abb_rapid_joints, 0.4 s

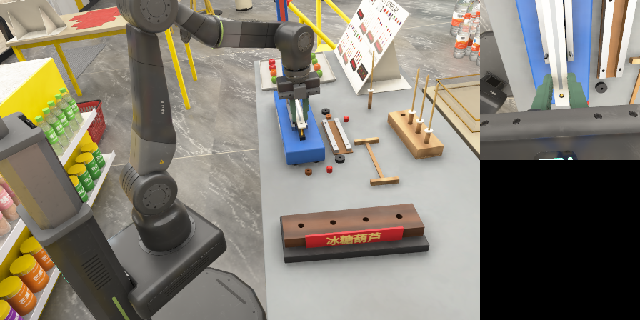R joints 11 24 84 0 71 -57, 496 -154 113, 0 0 -100, 72 -69 0, 21. Torso joints 328. Base. Camera -206 -726 664, 50 63 -60, 70 -70 -15
MoveAbsJ [11.2,24.4,84.4,-0.3,71.3,-57.1], vmax, fine, tool0;
g_MoveTo 20.7;
Set_torso [327.9];
Set_base [0.0,0.0,0.0];

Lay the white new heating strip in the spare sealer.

MoveAbsJ [11.3,25.9,86.5,-0.2,67.7,-57.3], vmax, fine, tool0;
g_MoveTo 0.0;
